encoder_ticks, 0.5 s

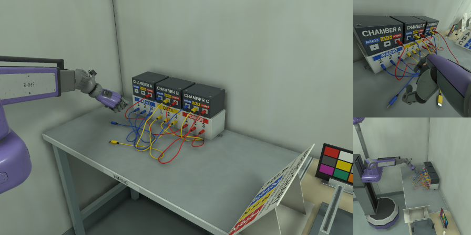R joints -36 73 92 -45 -56 122, 638 300 868, 36 29 -88, 58 -81 -3, 22, tips 17 19 106, 17 76 106, 7 36 86, -9 31 79, -18 32 71. Torso joints 714. Base. Camera 7 -732 1423, 62 64 -46, 71 -70 -2
1634,2874,92,1533,1415,3431,22,17,19,106,17,76,106,7,36,86,-9,31,79,-18,32,71,714,0,0,2048

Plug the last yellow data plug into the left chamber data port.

1806,2827,19,1976,1731,2623,9,17,27,104,18,66,105,7,36,86,-9,31,78,-18,32,71,714,0,0,2048
